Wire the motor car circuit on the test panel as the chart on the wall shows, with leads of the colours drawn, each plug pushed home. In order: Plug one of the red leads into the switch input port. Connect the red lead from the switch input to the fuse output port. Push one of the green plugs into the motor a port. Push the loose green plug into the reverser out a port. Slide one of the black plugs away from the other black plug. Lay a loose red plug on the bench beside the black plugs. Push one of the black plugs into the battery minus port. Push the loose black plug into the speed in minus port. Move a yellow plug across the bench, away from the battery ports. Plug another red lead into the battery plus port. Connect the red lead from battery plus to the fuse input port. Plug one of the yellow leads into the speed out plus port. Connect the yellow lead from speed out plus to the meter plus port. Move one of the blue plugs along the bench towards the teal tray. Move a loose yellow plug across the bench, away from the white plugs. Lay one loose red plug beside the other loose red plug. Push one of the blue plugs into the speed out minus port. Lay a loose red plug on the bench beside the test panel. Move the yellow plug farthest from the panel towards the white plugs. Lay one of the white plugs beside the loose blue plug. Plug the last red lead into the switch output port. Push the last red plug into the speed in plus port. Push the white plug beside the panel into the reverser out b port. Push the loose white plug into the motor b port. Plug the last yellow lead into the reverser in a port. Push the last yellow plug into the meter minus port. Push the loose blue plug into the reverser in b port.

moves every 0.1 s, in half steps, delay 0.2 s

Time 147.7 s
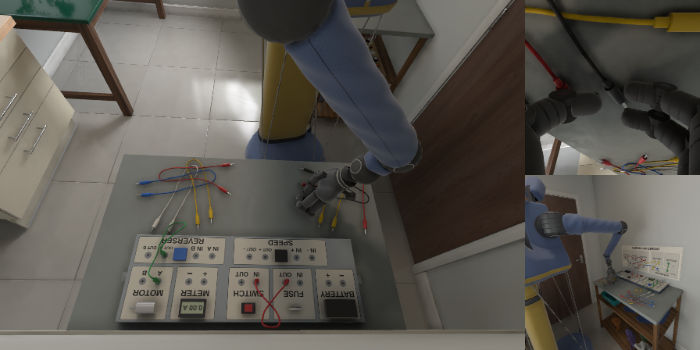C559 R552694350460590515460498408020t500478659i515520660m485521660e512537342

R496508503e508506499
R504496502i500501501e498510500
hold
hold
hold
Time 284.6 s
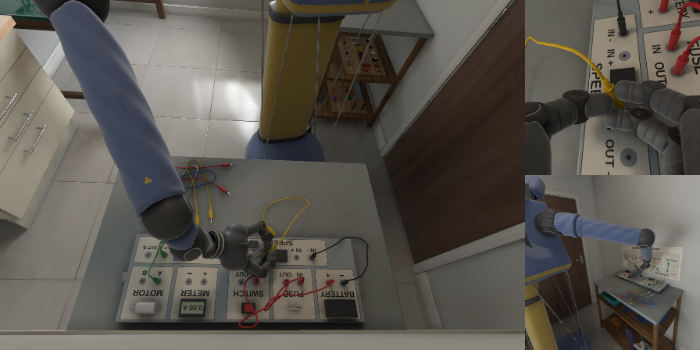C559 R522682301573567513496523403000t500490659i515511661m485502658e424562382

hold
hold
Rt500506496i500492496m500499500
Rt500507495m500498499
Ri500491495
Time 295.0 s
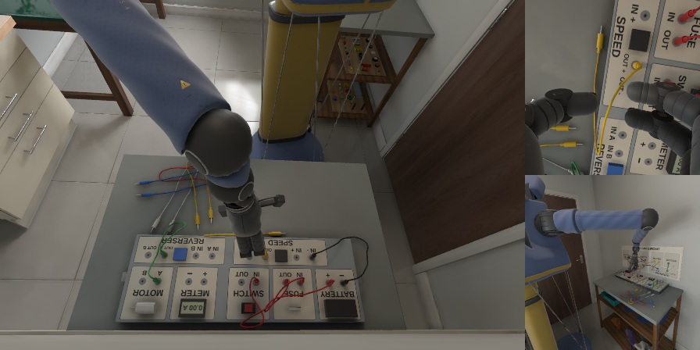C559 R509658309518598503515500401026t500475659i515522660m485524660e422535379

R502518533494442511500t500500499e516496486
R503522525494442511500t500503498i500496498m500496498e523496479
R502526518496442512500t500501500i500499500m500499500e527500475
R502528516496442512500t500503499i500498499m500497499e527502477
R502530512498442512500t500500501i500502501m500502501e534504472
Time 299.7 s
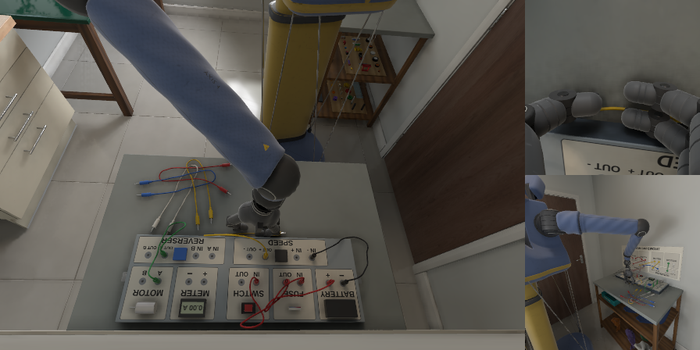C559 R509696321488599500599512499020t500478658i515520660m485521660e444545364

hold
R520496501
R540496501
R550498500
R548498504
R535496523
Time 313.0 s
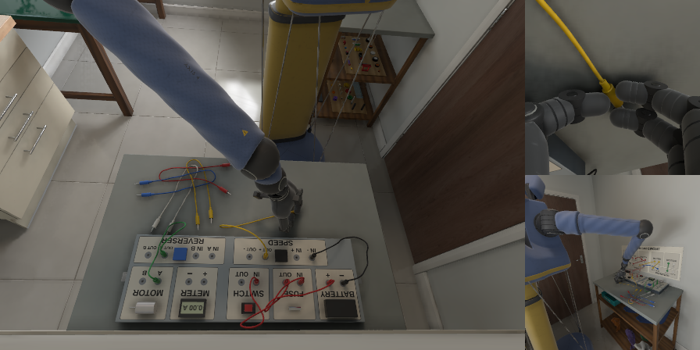C559 R542695335538592505526484595001t500486659i515512660m485508660e434548371

Rt500508495m500496497
Rt500508496i500491497m500496499
hold
R502494502m500498500
R502488502t500508496i500490496m500498499
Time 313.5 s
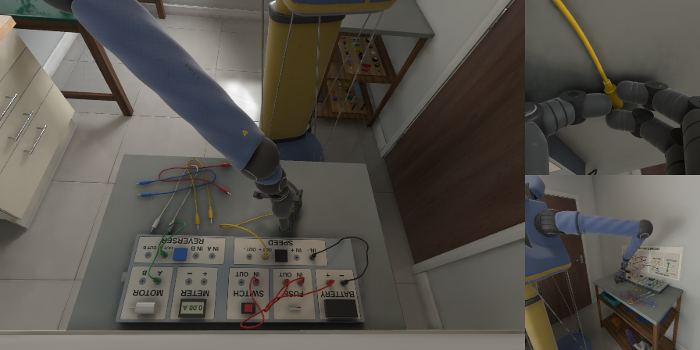C559 R542696335538592505526484595000t500487657i515512659m485504656e434548371

R500478502t500507497m500499500
R496468501t500504498i500493497m500501501
R496462499t500503498m500502501
R498454500
R500464500t500504497m500500501
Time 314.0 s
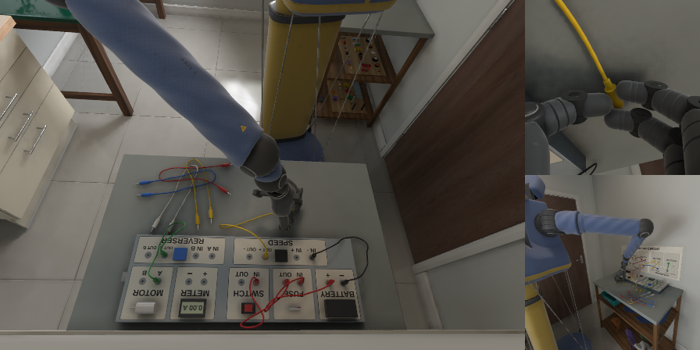C559 R542692335538592505526484595000t500488658i515512661m485503657e432546372

R500484500t500505497i500492496m500499500
Rt500506497
Ri500491496m500499500
hold
hold
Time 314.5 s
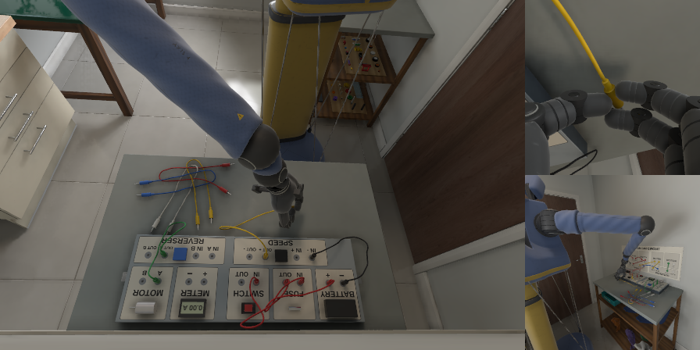C559 R541685334538592505526484595000t500488659i515512660m485503658e430543373

Rt500505497i500492496
R500496502t500506496i500491495
hold
hold
R502492502
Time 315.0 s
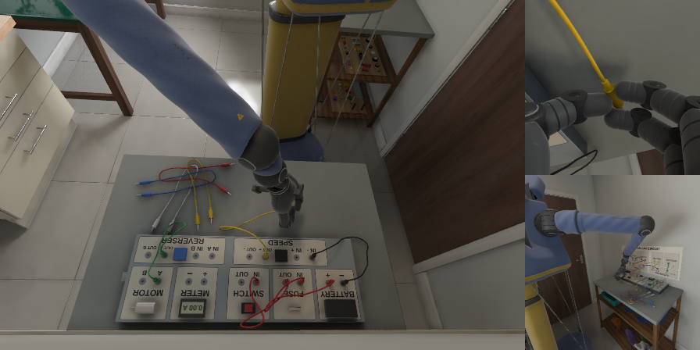C559 R541685334538592505526484595000t500488659i515511661m485503658e429543374

R498466500498498502500e494480503
R492434497493496505500e487460506
R487412494484488512500i500491494e483446510
R481404488474480517500
R463412473469476522500t500507496i500490494m500498499e489440509
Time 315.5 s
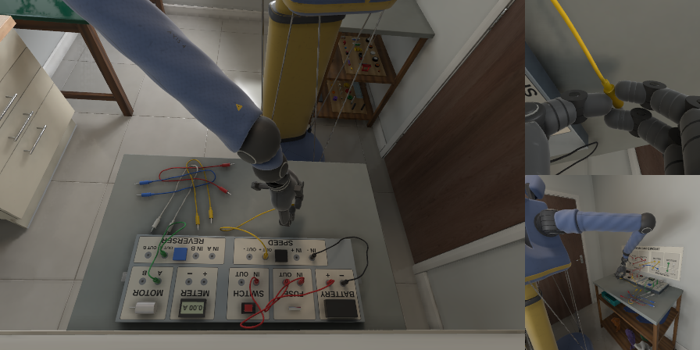C559 R540680334537593504525486596000t500488659i515511661m485503658e428538375

R443434460466474528500t500508495i500489494e491446509
R430456451466472532500t500509495i500489493m500498499e495458505
R424478450467472536500t500508495e495478505
R422488446469472538500t500508495i500488493m500497498e493508505
R424496448471472541500
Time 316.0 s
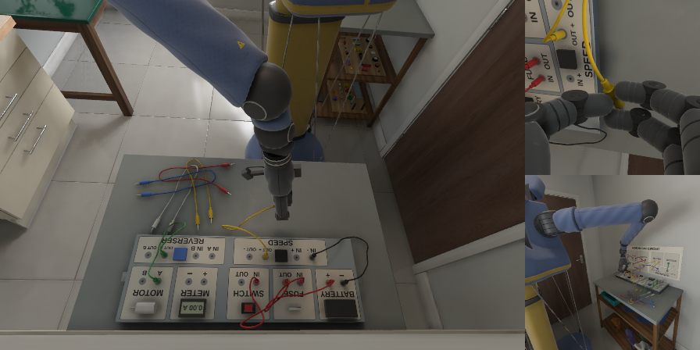C559 R527659324518597482502518598000t500489658i515511660m485502657e423524378

R424498450470472543500
R426496448472472543500e501514496
R422498448476474547500e502526496
R420500447476476547500e507520493
R420502445478478548500e506526497
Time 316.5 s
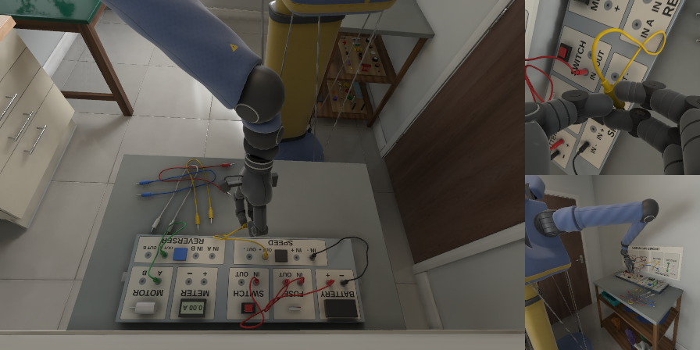C559 R504657308492590457465538586000t500489658i515511660m485502657e422525379

R416504445482480548500e496538499
R413506442484484546500e502532500
R414518445487486541500e493538507
R433536455490490527500e491538509
R451552470494496513500e491542509
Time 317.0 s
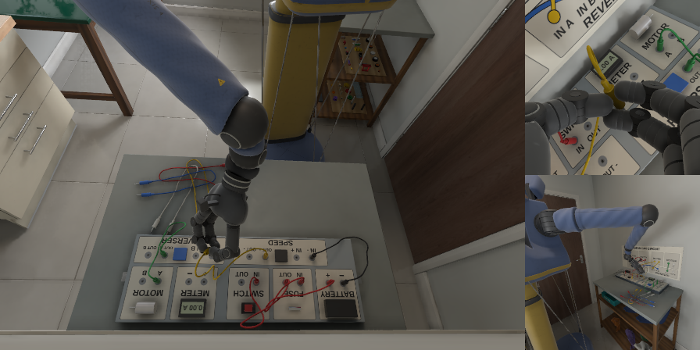C559 R481658291468572438434530569000t500489658i515511660m485502657e423532379

R474556485e495548509
R488550496e499540506
R498530502498498502500
R502508502
Rt500507497i500489494m500498500
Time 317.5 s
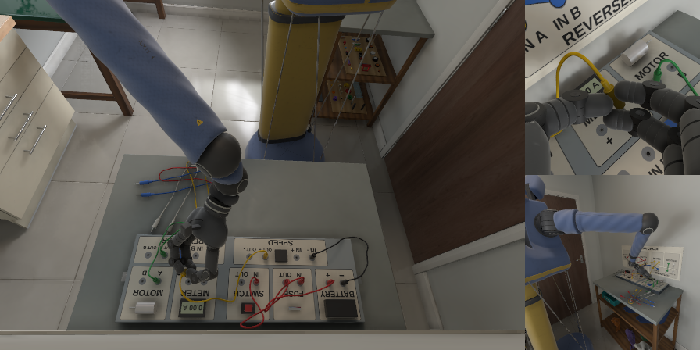C559 R469671283461565434428523565000t500489658i515511660m485502657e421542380

Rt500504499i500491495m500501501
R506498503t500503499i500492495
R521508493503496504500
R539518483505492509500
R545522480505492509500t500504498i500491494m500499500
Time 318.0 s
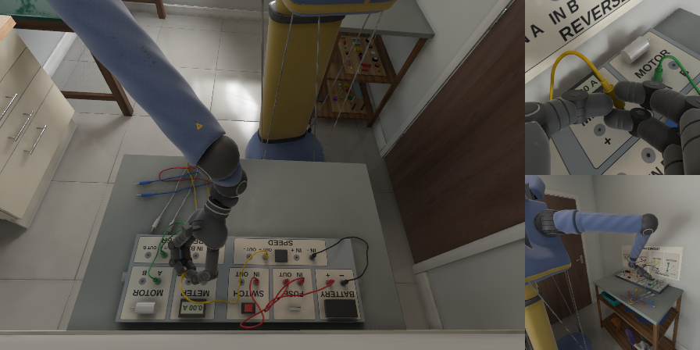C559 R469673283462564433427523564000t500489659i515511661m485502658e422543380

R541524483505492507500t500505497i500490493m500499499
R528526489
R514524498500500502500
R506514501t500504498i500491494m500500501
Rt500503499i500492495m500501501
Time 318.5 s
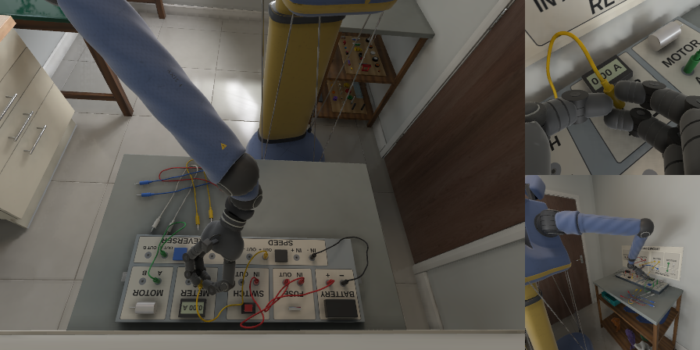C559 R479680278462564434422516560000t500489659i515511660m485502657e432547372

hold
Ri500491494m500499500
Rt500505498i500490494
R503500504
R505504505
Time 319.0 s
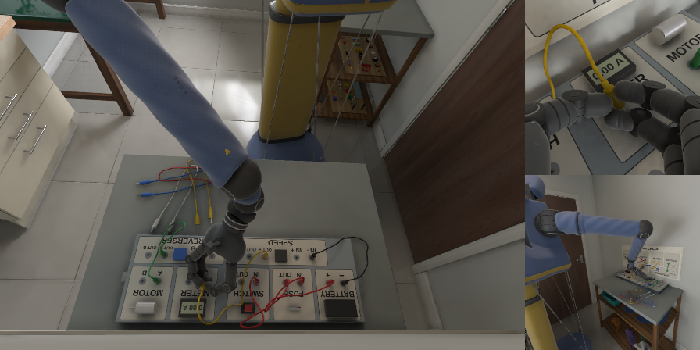C559 R479682277461564434422516561000t500489659i515511661m485502658e434549371

R504504502m500499499
R502502502
R502502502
R502502502t500502499i500492495m500501501
R502502500
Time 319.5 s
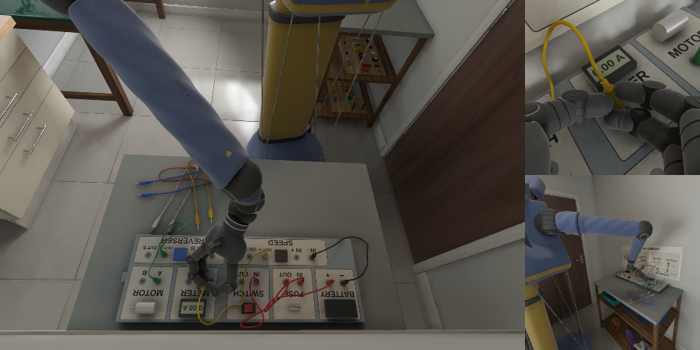C559 R480684278461564434422516561000t500489659i515511661m485502658e434550371

R502502500
R500502502t500503498
R502496502t500505498i500491494m500499500
Ri500491494
hold
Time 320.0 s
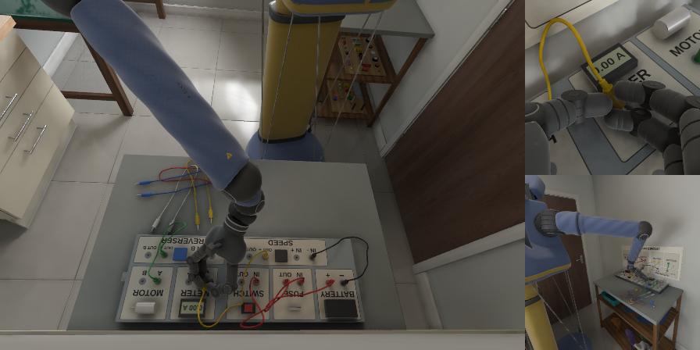C559 R480685277461564434422516561000t500488659i515510660m485502658e435550370

hold
hold
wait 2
R499500504t500503499i500492495m500501500
R499500506502500496500
R499498508507504491500
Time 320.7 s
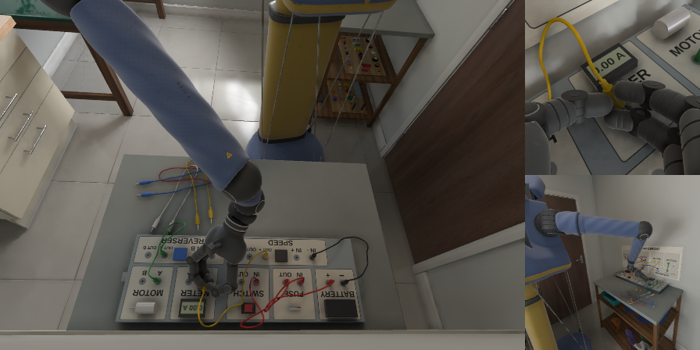C559 R480685277461564434422516561000t500489659i515510660m485502658e435550370

R499498510512508485500t500505498i500491495m500499500
R499498510514510484500t500506497i500491494m500498499
R498498512514510484500t500507497i500490494m500497499
R500498514514510484500t500508496i500489493m500497498
R500500514514508484500t500509495m500497498
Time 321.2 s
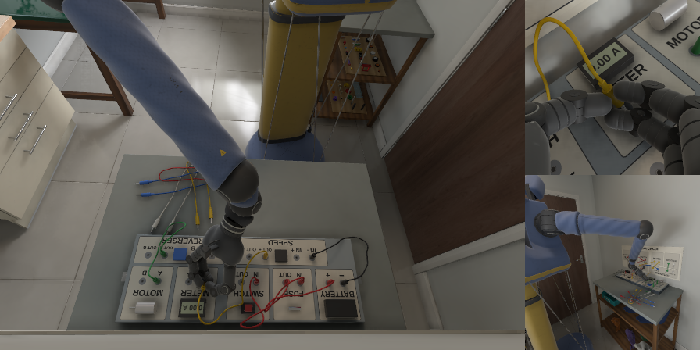C559 R479685278465572440427518565000t500488659i515510660m485502658e432549372

R500500514514508482500
R502500516514510482500
R502500518516510484500
R502500516514508486500
R501500510507506491500
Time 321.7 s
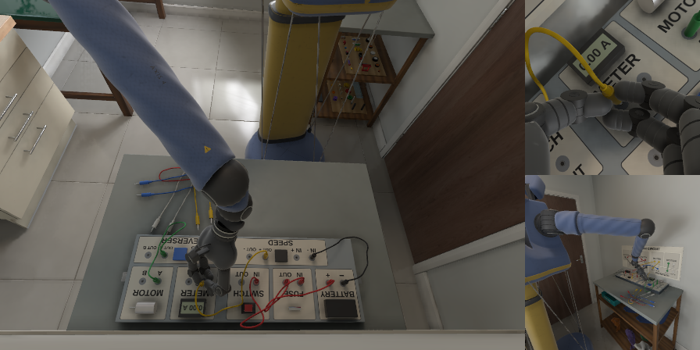C559 R479684280472583452436521574000t500488659i515510661m485501657e428548375

R501500506504502497500
hold
hold
hold
R501500506t500511494i500485490m500497498
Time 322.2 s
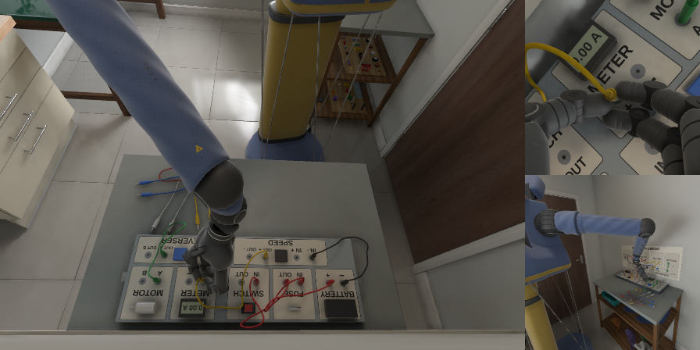C559 R479684282476588459440520577000t500488660i515512661m485501657e427547376

R501502506502500498500t500516490i500481487m500493495
R501506506506500497500t500517490m500492495
R501512506511498495500t500517489i500480487
R501514504515496494500
R501512506519496492500
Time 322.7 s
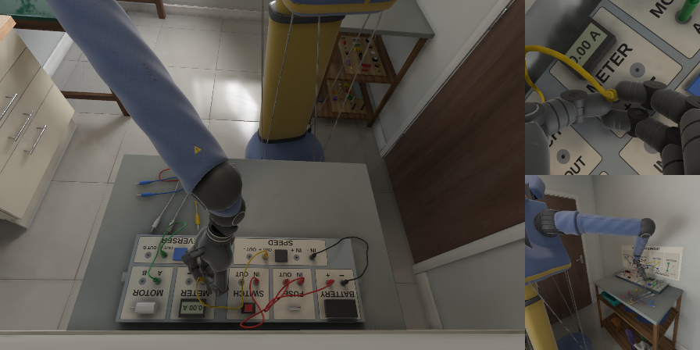C559 R479685282478590461440519578000t500488660i515512661m485499657e427547376

R501516506519494490500
R501520506519494490500
R501520506515496494500
R501516508511498495500t500518488i500482491
R501516508
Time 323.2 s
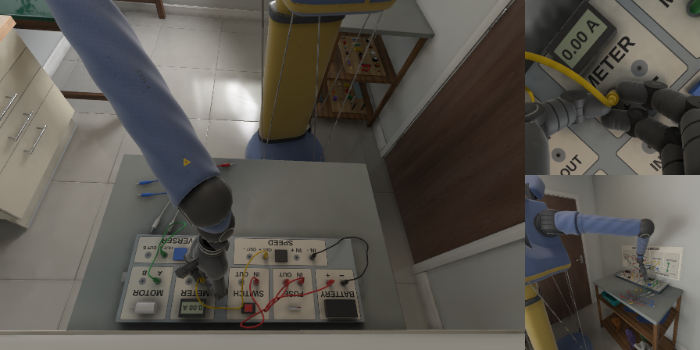C559 R479688282485595473438512577000t500488659i515512661m485499657e430548374

hold
R501516510502498500500
hold
hold
R501508510t500513492i500486493m500495497
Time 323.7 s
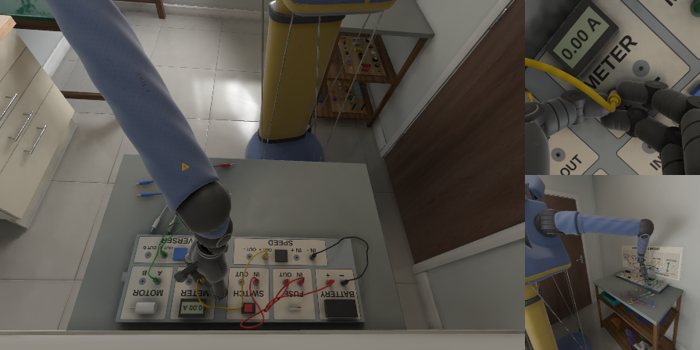C559 R479688281487596477437510577000t500489658i515513661m485499656e431548373

R501504510t500505498i500495498m500498499
R501498510t500499500i500501500m500501500
R501490510t500498500i500502500m500502500
R501476508t500497500i500504500m500504500
R501462506t500497499i500504499m500505500
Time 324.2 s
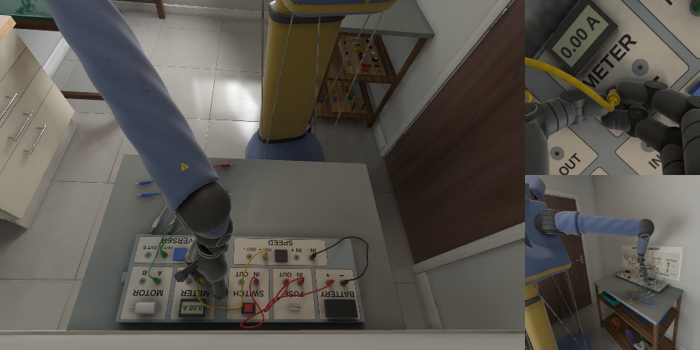C559 R479688282487597478436509577000t500487658i515513662m485500657e430548373

R503452508t500488501i500511499m500519502
R507448511t500479500i500517499m500525503
R510442513t500480503i500518502m500522504e494470501
R512438518t500489501i500511501m500519503e491472505
R514434518e489474507
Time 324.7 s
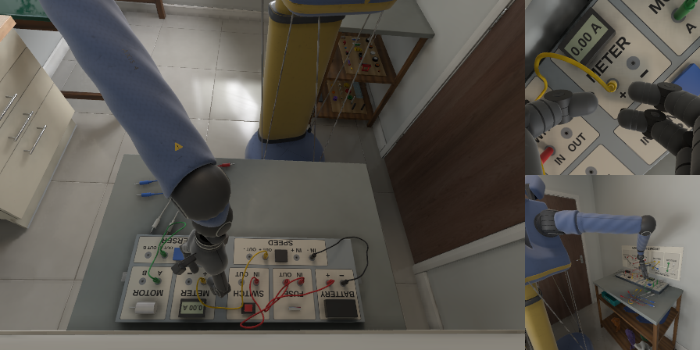C559 R480677284487597477436510577032t500470659i515528661m485521659e427543376

R512436518
R510440517
R508446513
R505470509
R504488502
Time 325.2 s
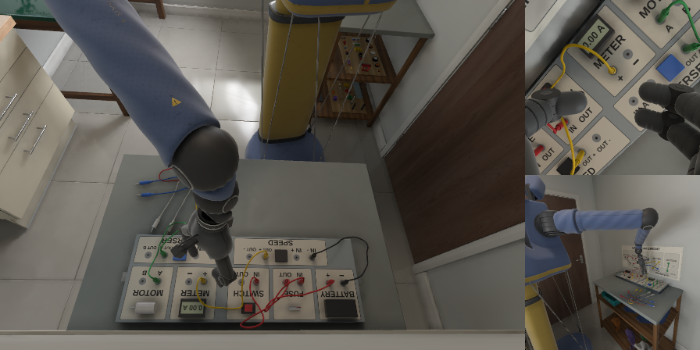C559 R482661288487597477436510576050t500463660i515535662m485535661e423535379

hold
hold
R481496526t500505499i500496499m500496499
R457496551500502498500t500513499i500488499m500488499
R437496568501510492500i500489499
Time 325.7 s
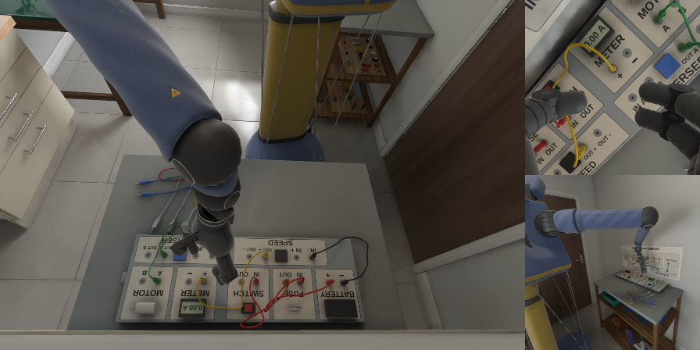C559 R483659289487597478436509577050t500463660i515535662m485535661e422534379

R428496577502518486500t500506499i500494499m500493499
R423494583505526480500t500503499i500494499m500495499e423500595
R423494583505532476500m500496500e426498601
R423496581507534475500e432502604
R423498581509536475500t500499500i500500501m500500501e438502605
